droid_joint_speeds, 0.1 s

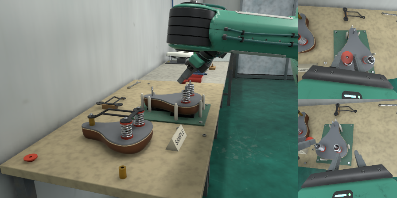R joints 97 48 -92 138 -122 79 78, 496 -127 192, 59 17 -79, 28 -96 0, 46. L joints 99 31 -100 127 -126 81 92, 540 51 171, 63 -10 -77, -16 -99 0, 38. Torso joints 592. Base. Camera 283 1029 414, 37 -88 -31, -93 -38 -3

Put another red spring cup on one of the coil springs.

[0.00, 0.00, 0.00, 0.00, 0.00, 0.00, 0.00, 0.58, -0.05, -0.04, -0.01, 0.07, -0.07, -0.01, 0.02, 0.74, 0.000, 0.000, 0.000, 0.00]
